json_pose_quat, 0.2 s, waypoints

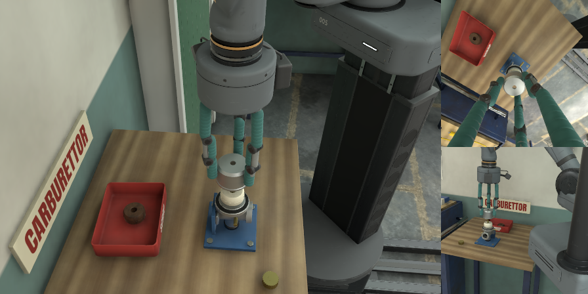R 546 191 157, 1 0 -100, -75 -66 -1, 51. Base. Camera 808 556 619, -40 -61 -68, -83 55 0
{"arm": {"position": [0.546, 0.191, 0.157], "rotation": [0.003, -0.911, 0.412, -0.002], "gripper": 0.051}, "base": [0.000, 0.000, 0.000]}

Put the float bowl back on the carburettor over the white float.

{"arm": {"position": [0.546, 0.191, 0.132], "rotation": [0.008, -0.911, 0.412, -0.004], "gripper": 0.045}, "base": [0.000, 0.000, 0.001]}
